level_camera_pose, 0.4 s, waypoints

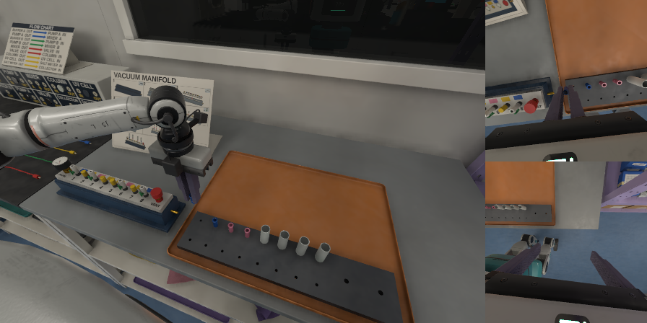R 389 130 -15, 0 100 0, 89 0 -45, 128. L -134 435 344, 0 100 0, 94 0 -33, 14. Base. Head 27 42. Camera 534, 0 67 74, 100 0 0
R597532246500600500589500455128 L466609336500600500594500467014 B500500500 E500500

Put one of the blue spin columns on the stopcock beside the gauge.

L445601356500600500594500467000 E501500
